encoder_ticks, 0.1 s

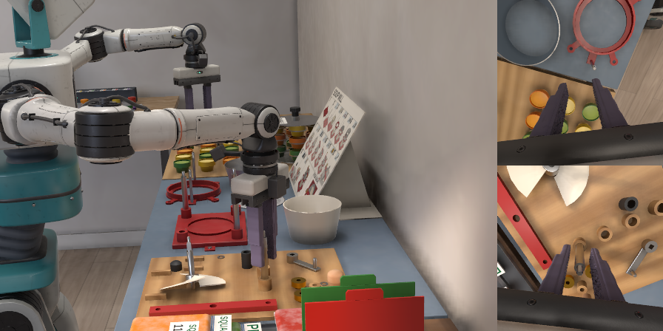R joints 96 68 -101 97 -88 84 -104, 457 -394 75, 0 0 -100, 74 68 0, 32. L joints 115 61 -111 84 -78 93 -56, 490 409 178, 0 0 -100, -98 -22 0, 40. Torso joints 378. Base. Camera 150 -1562 571, 23 94 -26, 97 -25 -4
3141,2819,897,3148,1046,3005,864,32,3360,2738,788,3009,1159,3104,1414,40,378,0,0,2048

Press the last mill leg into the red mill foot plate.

3142,2819,898,3148,1046,3007,864,0,3361,2738,788,3009,1159,3104,1414,40,378,0,0,2048
